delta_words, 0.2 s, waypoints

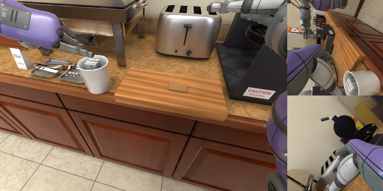R 180 58 326, -52 9 85, 85 -1 52, 96, tips 15 -12 123, 21 106 124, 4 106 125, -13 107 122. L -186 160 324, 13 73 68, -98 0 19, 69, tips 16 11 123, 15 -102 125, 6 -43 74, -10 -40 66. Camera 1209, 0 69 72, 100 0 0

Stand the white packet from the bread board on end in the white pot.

R right 0 L left 1 up 4 near 6 tipnear 1 open 1t499501500i500497499m500500500r500500500
